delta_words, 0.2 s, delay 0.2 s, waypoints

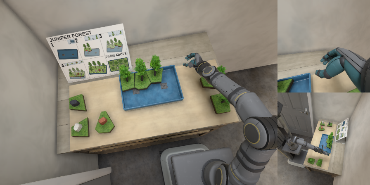R 196 799 486, -57 77 30, 46 -1 89, 28, tips 13 19 105, 17 59 105, 4 59 106. Base. Camera 961, -7 93 36, 100 7 0

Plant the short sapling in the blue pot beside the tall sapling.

R right 121 up 28 away 15 tipaway 2 ccw 11 tipleft 5 close 1t500499500i500500500m500500500 B500500500
